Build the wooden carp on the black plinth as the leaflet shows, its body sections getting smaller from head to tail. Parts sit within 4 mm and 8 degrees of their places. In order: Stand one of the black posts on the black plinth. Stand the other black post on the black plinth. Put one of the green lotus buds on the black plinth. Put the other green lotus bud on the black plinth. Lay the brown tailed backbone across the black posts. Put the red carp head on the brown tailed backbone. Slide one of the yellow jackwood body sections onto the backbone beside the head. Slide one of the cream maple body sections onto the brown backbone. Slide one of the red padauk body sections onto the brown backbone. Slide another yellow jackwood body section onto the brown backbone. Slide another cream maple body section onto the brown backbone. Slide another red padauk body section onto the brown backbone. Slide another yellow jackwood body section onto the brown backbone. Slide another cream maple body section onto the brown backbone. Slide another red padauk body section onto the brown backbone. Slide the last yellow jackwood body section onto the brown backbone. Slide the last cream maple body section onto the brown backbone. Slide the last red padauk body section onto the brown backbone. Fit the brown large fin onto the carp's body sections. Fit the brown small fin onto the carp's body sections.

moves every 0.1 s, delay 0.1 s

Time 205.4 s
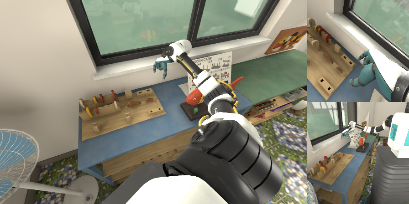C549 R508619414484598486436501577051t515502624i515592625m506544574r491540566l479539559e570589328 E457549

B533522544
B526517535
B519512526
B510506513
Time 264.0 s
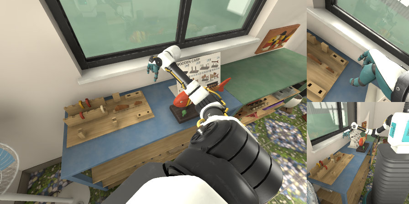C549 R496621413480598495449494586047t515504624i515589626m507543574r490541566l479539560e563599326 E457549

B535538569
B532533561
B527527551
B519519537
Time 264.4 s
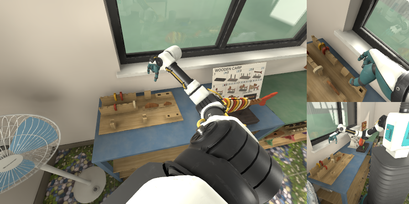C549 R497621413481598495449494586047t515504624i515589626m507543574r490541566l479539560e563599327 E457549

B512512523
hold
hold
hold
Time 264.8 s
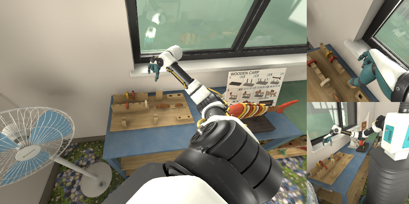C549 R498621413481598495449495586047t515504624i515589626m507543574r490541566l479539560e561598328 E457549

hold
hold
hold
hold
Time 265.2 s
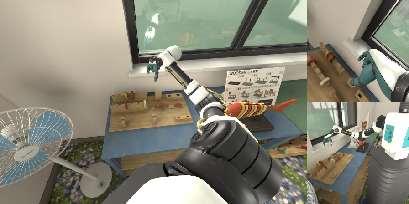C549 R496621413480598495449494586047t515504624i515589626m507543574r490541566l479539560e557599328 E457549

R500498499
hold
hold
hold
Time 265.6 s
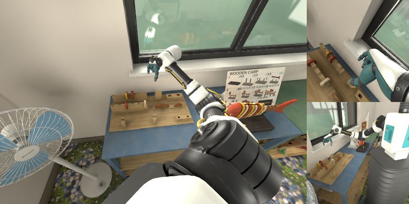C549 R496621413480598495449494586047t515504624i515589626m507543574r490541566l479539560e558599329 E457549

R489498498501503501500
R477499498503507501500t500503500i500499500
R463499496504512502500t501508500i501494500m500500498r500500498l500501498
R455498495505515502500t500501500i500500499m499500500r500499500l501500500
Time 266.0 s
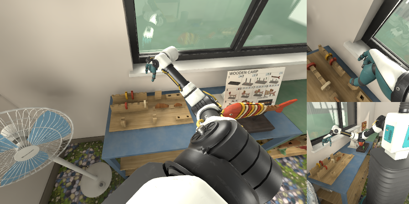C549 R491621413479598498454492588045t515506624i515589626m507543574r490541566l479539560e554602328 E457549

R450498492505516503500t500505500i500495500m500500499r500500499l501500499
R448500491506516503500t500496500i499503500m500500501r500500501l500500501
R454512490506515502500i500502500r500500501
R461526490505513502500
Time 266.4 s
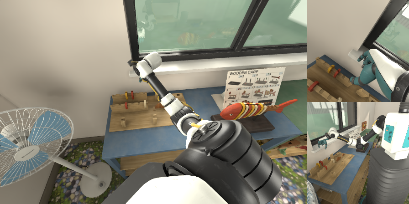C549 R473622411476597509473484595042t515508625i515587626m506543574r490540565l479539559e533613323 E457549

R473540492503509501500
R482547495502506501500
R489549496502504501500
R491546497502503501500
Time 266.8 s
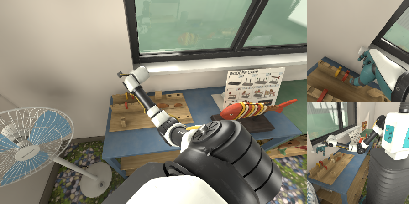C549 R463637410475596515485481597045t515505625i515588625m506543574r490540566l478539560e518620313 E457549

R493537497
R495525498501502500500
R497513498
hold
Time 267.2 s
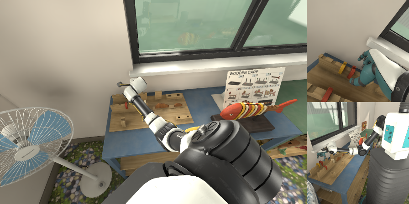C549 R461651409475595517488479597045t515505625i515588625m506543574r490540566l478539560e515623308 E457549

hold
hold
R500507503497500500500t500504500i500495500
R500516507494500500500
R499522510491500499500t500504500i500495500
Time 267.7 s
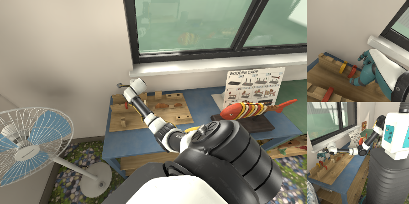C549 R461652410475596517488480597044t515506625i515587625m506543574r490540566l478539560e515623308 E457549

R499523509489500499500t500503500i500495500
R499521506489500499500t500503500i500495500
R500518503489500499500t500503500i500495500
R501510500493500499500t500503500i500495500
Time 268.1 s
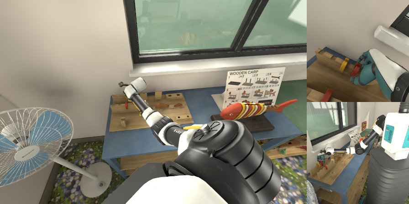C549 R460662413476597503488494599036t515511625i515580625m506543574r490540566l478539560e511618314 E457549

Rt500504500i500495500
Rt500504500i500495500
Rt500504500i500495500
Rt500504500i500499500
